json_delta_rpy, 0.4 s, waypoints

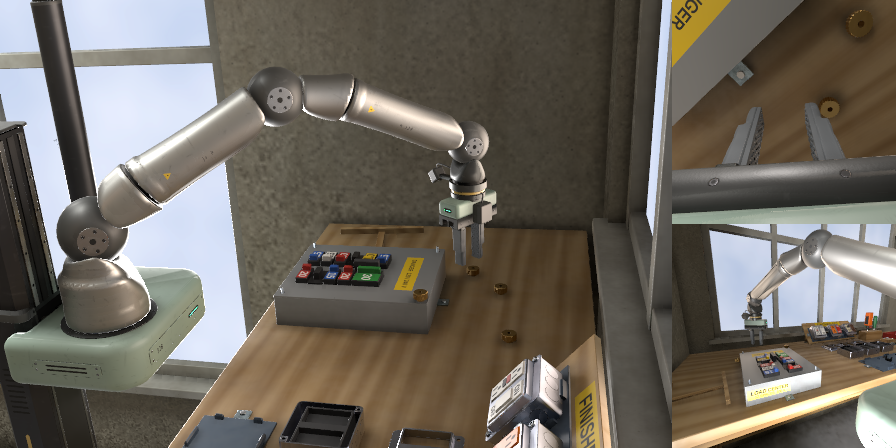R 633 318 92, 0 0 -100, 58 81 0, 36. Camera 779 -1079 703, -26 90 -36, 97 25 -7

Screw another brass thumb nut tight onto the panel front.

{"arm": {"position": {"x": 9.1, "y": 51.8, "z": -16.0}, "rotation": {"roll": 0.2, "pitch": 0.1, "yaw": 45.6}}}
